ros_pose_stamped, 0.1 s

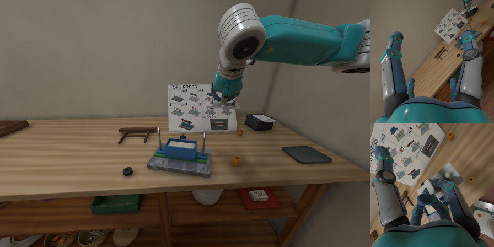R 446 -377 265, 52 -48 -70, -52 47 -71, 59, tips 0 -89 114, 11 0 125, 0 -17 79, -11 0 125. L 343 319 389, 59 -80 -7, -80 -60 5, 126, tips 0 73 123, 73 0 123, 0 -73 123, -73 0 123. Base. Head -31 24. Camera 155 -48 360, 78 -47 -41, -52 -85 0
right_pose: {position: {x: 0.4457, y: -0.3773, z: 0.2649}, orientation: {x: -0.374, y: 0.844, z: -0.354, w: 0.152}}
right_gripper: {position: 0.0588}
right_thumb: {thumb_x: 0.0000, thumb_y: -0.0894, thumb_z: 0.1139}
right_index: {index_x: 0.0113, index_y: 0.0000, index_z: 0.1250}
right_middle: {middle_x: 0.0000, middle_y: -0.0172, middle_z: 0.0793}
right_ring: {ring_x: -0.0114, ring_y: 0.0000, ring_z: 0.1251}
left_pose: {position: {x: 0.3433, y: 0.3186, z: 0.3891}, orientation: {x: 0.662, y: -0.314, z: 0.600, w: 0.322}}
left_gripper: {position: 0.1261}
left_thumb: {thumb_x: 0.0000, thumb_y: 0.0727, thumb_z: 0.1231}
left_index: {index_x: 0.0728, index_y: 0.0000, index_z: 0.1231}
left_middle: {middle_x: 0.0000, middle_y: -0.0728, middle_z: 0.1231}
left_ring: {ring_x: -0.0728, ring_y: 0.0000, ring_z: 0.1231}
base: {forward: 0.0000, left: 0.0000, turn_left: 0.000}
head: {pan: -0.547, tilt: 0.421}

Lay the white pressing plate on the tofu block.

right_pose: {position: {x: 0.4717, y: -0.3319, z: 0.2606}, orientation: {x: -0.374, y: 0.844, z: -0.353, w: 0.153}}
right_gripper: {position: 0.0586}
right_thumb: {thumb_x: 0.0000, thumb_y: -0.0886, thumb_z: 0.1138}
right_index: {index_x: -0.0011, index_y: 0.0000, index_z: 0.1191}
right_middle: {middle_x: 0.0000, middle_y: -0.0171, middle_z: 0.0799}
right_ring: {ring_x: 0.0010, ring_y: 0.0000, ring_z: 0.1191}
left_pose: {position: {x: 0.3431, y: 0.3187, z: 0.3893}, orientation: {x: 0.661, y: -0.314, z: 0.600, w: 0.323}}
base: {forward: 0.0001, left: 0.0000, turn_left: 0.000}
